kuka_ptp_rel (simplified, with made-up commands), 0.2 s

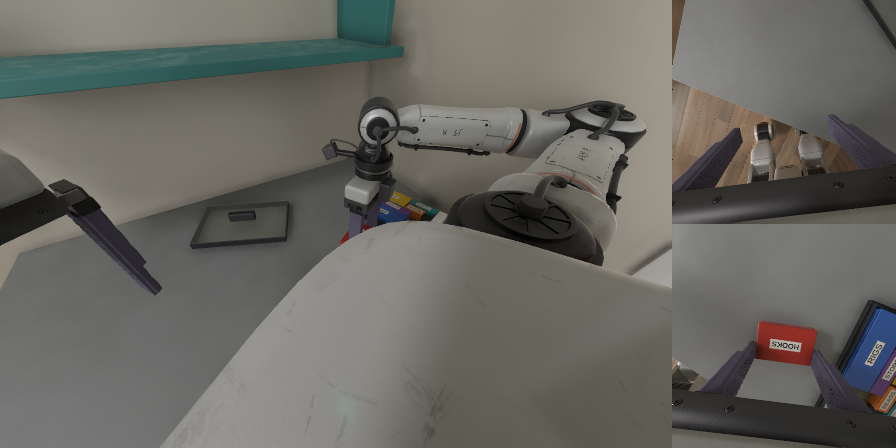R joints 87 113 -84 134 -87 91 23, 234 -445 63, 0 1 -100, -3 -100 -1, 81. L joints 110 7 -79 90 -70 102 -92, 371 -34 225, 0 0 -100, 0 -100 0, 128. Torso joints 331. Base. Head -62 43. Camera 109 -73 456, 35 -65 -68, -88 -47 0

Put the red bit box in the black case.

R: PTP_REL {A1 -0.44, A2 7.75, A3 0.31, A4 -2.54, A5 0.04, A6 0.10, A7 -7.30}
R: GRIP(75.2)
L: PTP_REL {A1 0.15, A2 -0.07, A3 0.10, A4 -0.23, A5 0.13, A6 0.16, A7 -0.08}
SET_torso({t1 -1.7})
